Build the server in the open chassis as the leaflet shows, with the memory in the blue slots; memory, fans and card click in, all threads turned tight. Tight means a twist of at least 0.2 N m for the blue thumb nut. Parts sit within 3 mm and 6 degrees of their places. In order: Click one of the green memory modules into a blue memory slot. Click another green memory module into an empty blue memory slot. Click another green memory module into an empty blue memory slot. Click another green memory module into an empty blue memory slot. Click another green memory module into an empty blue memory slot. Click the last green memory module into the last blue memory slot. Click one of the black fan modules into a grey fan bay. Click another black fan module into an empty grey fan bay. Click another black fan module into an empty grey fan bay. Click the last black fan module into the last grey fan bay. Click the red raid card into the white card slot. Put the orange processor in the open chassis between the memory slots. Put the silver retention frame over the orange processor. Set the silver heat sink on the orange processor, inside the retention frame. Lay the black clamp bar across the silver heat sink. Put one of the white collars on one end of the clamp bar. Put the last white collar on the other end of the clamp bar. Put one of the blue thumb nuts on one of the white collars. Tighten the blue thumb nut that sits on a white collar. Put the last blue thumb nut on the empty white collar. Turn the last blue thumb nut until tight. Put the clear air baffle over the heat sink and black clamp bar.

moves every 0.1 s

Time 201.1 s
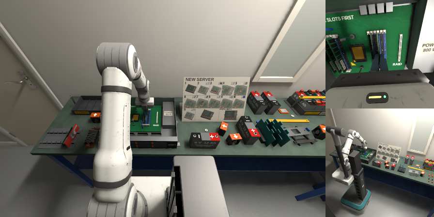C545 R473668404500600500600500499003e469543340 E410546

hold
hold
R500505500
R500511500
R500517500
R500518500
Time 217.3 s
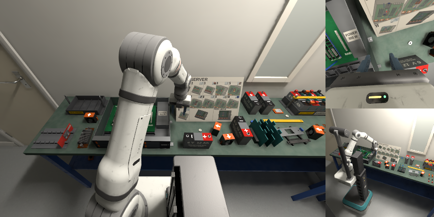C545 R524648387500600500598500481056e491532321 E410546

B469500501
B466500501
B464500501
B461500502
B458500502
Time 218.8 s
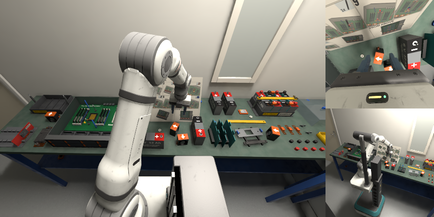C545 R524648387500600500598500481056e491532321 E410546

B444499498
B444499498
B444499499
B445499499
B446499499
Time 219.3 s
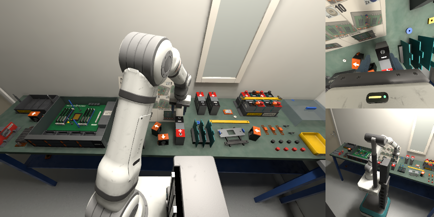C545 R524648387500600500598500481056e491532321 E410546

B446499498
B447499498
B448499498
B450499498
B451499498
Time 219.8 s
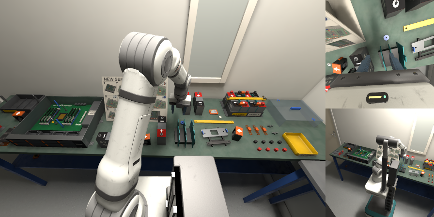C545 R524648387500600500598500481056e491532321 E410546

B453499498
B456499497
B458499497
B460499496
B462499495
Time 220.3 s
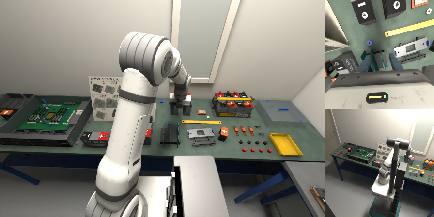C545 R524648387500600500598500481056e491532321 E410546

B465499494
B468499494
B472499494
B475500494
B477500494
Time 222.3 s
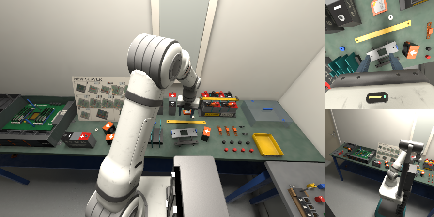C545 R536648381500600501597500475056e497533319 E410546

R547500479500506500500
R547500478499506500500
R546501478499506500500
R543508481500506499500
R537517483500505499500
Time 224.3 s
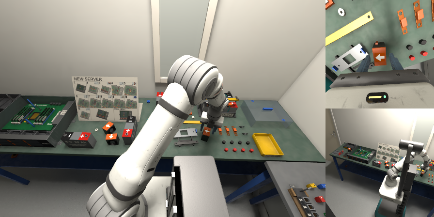C545 R566667366500600500593500463056e517544319 E410546

R499518500
R500510500
hold
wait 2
R499500500500500500470
hold
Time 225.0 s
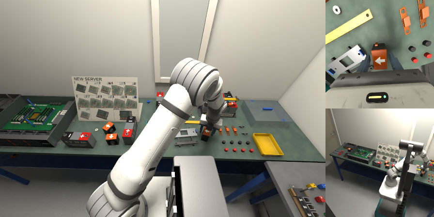C545 R566671366500600500593500463056e519547321 E410546

hold
hold
hold
hold
hold
hold
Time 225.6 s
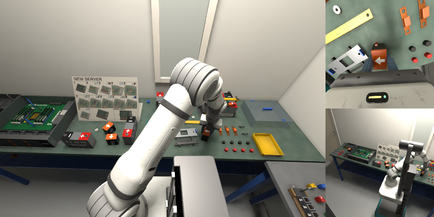C545 R566671366500600500593500463038e519547321 E410546

hold
hold
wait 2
R500485500
R500468500
R500451501
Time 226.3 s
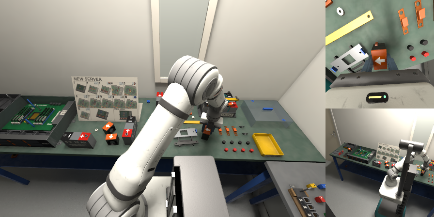C545 R566665366500600500593500463037e517544319 E410546

R497444500500501500500
R488443500500503500500
R476448500500506500500
R461461499500511500500
R450475499500514500500
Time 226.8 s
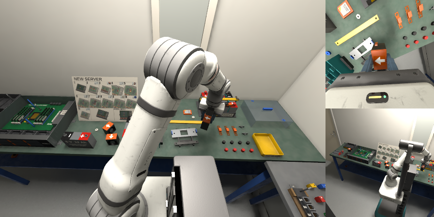C545 R557639366501600500589500455037e504530309 E410546

R443489499500515500500
R440496499500516500500
R440500499500516500500
R440500499500516500500
R440499499500516500500
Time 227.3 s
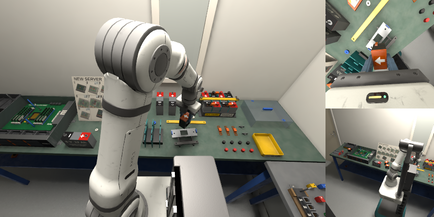C545 R528637366502600500574499432037e487522303 E410546

R441499499500516500500
R446499499500515500500
R454500499500512500500
R472500500500507500500
R489500500
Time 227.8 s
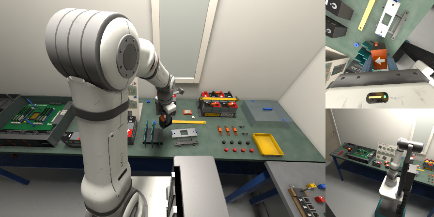C545 R503637366503600500557498418037e477519299 E410546

R499500501500501501500
hold
hold
R500499500
B503500500
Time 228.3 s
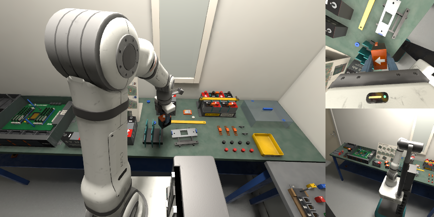C545 R503637366502600500556499417037e477519299 E410546

B508500500
B515500500
B521500499
B527500499
B532500499
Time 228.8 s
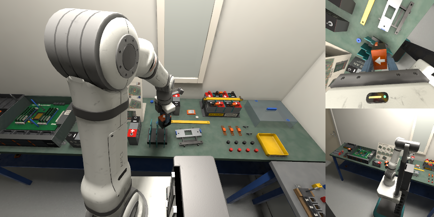C545 R503637366502600500556499417037e476519299 E410546

B538500498
B543500498
B548500497
B552500496
B555499496
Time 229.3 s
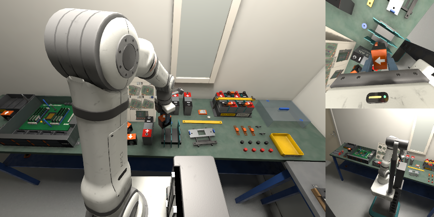C545 R503637366502600500556499417037e476519299 E410546

B558500496
B561500497
B564500497
B565500496
B565500496
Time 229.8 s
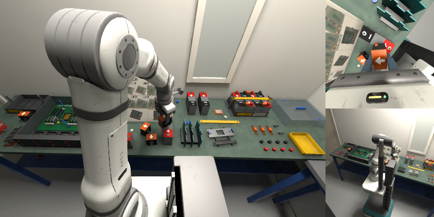C545 R503637366502600500556499417037e477519299 E410546

B564500496
B564500496
B563499495
B561499495
B558500496
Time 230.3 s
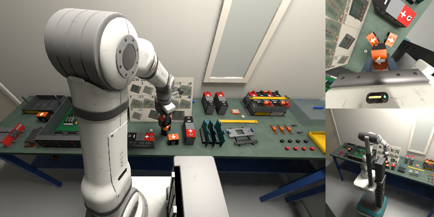C545 R503637366502600500556499417037e477519299 E410546

B555500497
B551500496
B547499496
B542500496
B537500497
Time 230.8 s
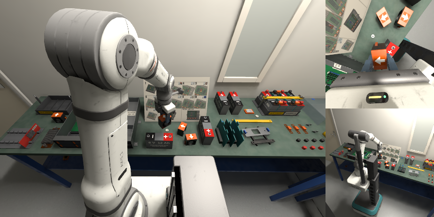C545 R503637366502600500556499417037e477519299 E410546

B532500498
B526500498
B520500498
B514500497
B508500497
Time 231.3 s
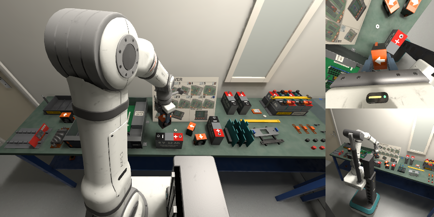C545 R503637366502600500556499417037e477519299 E410546

hold
hold
hold
hold
hold
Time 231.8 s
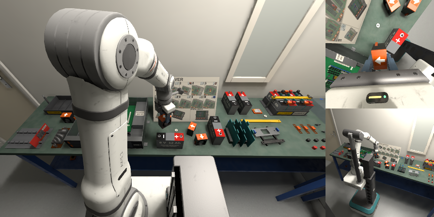C545 R503637366502600500556499417037e477519299 E410546

hold
R487499500500504500500 B500500500
R471499500500508500500
R456499500500511499500
R450500500501514499500
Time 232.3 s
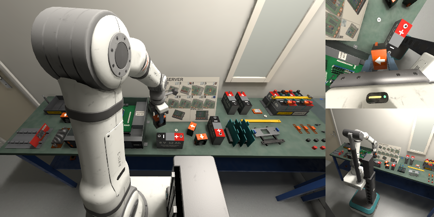C545 R493637366502600500548499412037e473518298 E410546

R446500500501515500500
R445500499500516500500
R444499500500516500500
R444499500501515500500
R445501500501515500500
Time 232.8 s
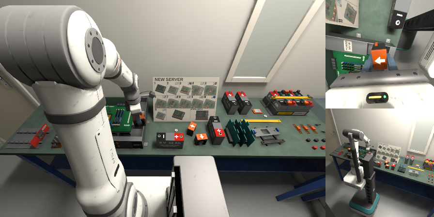C545 R465637366504600500523499403037e465517296 E410546

R446506500501515500500
R450517500500514500500
R457528500500512500500
R470540500500509501500
R482546500500505501500
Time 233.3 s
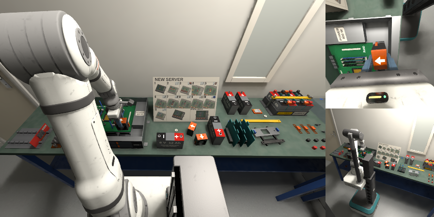C545 R442647366504600500501500400037e456521305 E410546

R493543500
R498533500501501500500
R500518500
hold
hold
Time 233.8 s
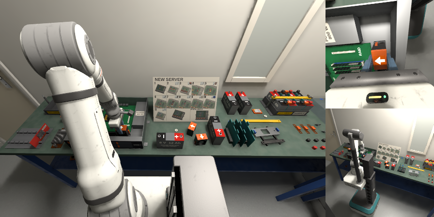C545 R440661366504600501499501400037e452526316 E410546

hold
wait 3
R500503499
R499506498
R499508498
R500509499500500501500
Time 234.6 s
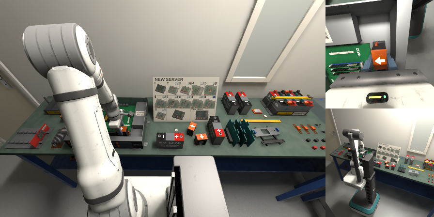C545 R440664366504600501499501400037e451527317 E410546

R501508500500500503500
R502508500500500504500
R501511500
R501515499
R501519499
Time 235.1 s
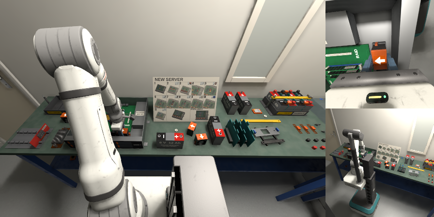C545 R440668366500600501499501400037e452529321 E410546

R501519499
R501517499
R501515499
R501507499
R501500499
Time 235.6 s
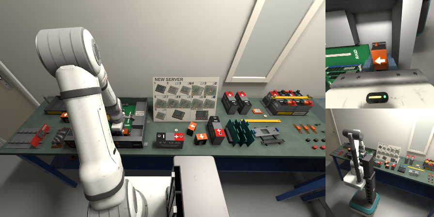C545 R440669366500600501499501400037e451530322 E410546

R501498499
hold
hold
R501498499499500500510
R501498499499500500509
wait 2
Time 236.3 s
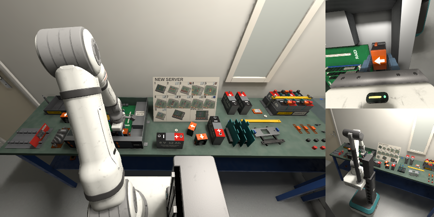C545 R441669366500600501499501400046e452529321 E410546

hold
hold
R500486500
R500471500
R504457500
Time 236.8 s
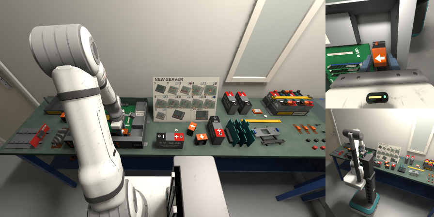C545 R441663366500600500499500400046e453527317 E410546

R512454499
R528463499500499500500
R543477497500499500510
R553490496499499500500
R556496497499499499500
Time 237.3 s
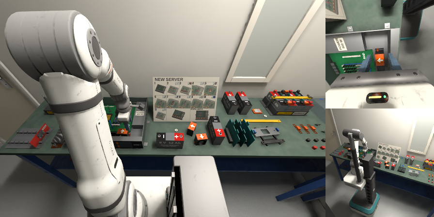C545 R456648365499600501500501400054e462519303 E410546

R556500497500498499500
R556501496500498499500
R557501496500498500500
R557501496
R557501497500498499500
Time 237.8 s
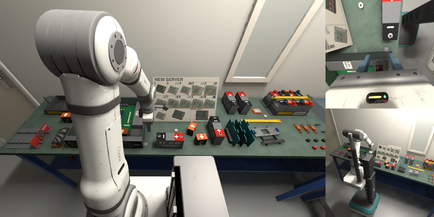C545 R485647363499600500503500400056e472519303 E410546

R557501497
R557501497500498499500
R557501496
R557500497500498499500
R557501497
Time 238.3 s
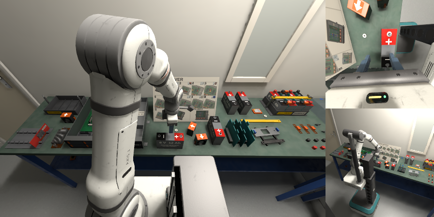C545 R513647361499600501506501400056e484522304 E410546

R557501497499498499500
R557501496
R556500496500499500500
R556502497500499500500
R553508497500498499500
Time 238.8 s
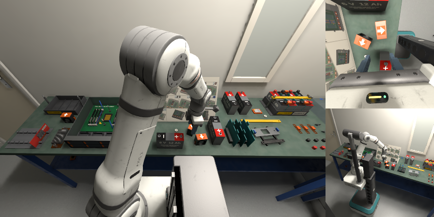C545 R542648359499600500508500400056e498527307 E410546

R548515497
R531522498
R516525499
R504518500
hold
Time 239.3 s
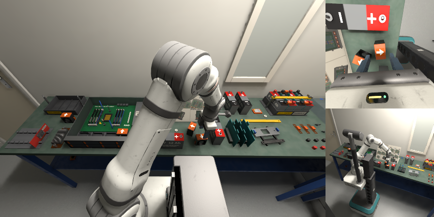C545 R556657357500600500510500400056e509534311 E410546

R499500500500500500500
hold
hold
R500500500
hold
hold
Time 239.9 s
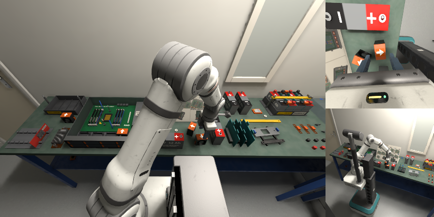C545 R556657357500600500510500400056e509534311 E410546

R500509500500499500500
R500518499
R500524498
R500523499
R500521499
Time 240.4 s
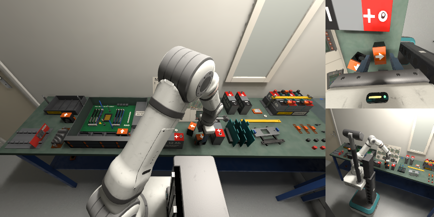C545 R556666357500600499511500401056e512538314 E410546

R500517500
R500510500
hold
hold
hold
R500500500500500500470
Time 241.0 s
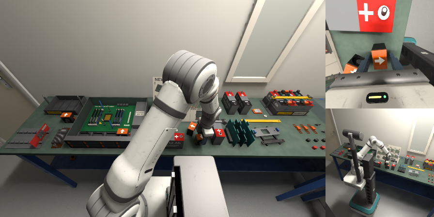C545 R557670357500600500511500401056e514540316 E410546

hold
hold
hold
hold
hold
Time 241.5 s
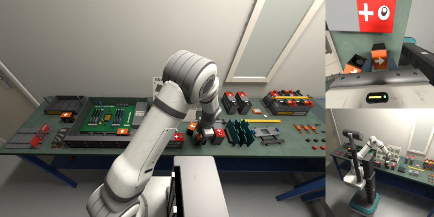C545 R557670357500600500511500401038e514540316 E410546

hold
hold
R500485500
R500469500
R499453501
R498447500500499500500
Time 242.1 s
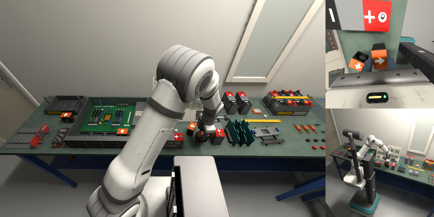C545 R556660357500600500511500401037e510535312 E410546

R493444501500495500500
R484447501500490500500
R469460502500481500500
R456475503500472500500
R447489503500467500500
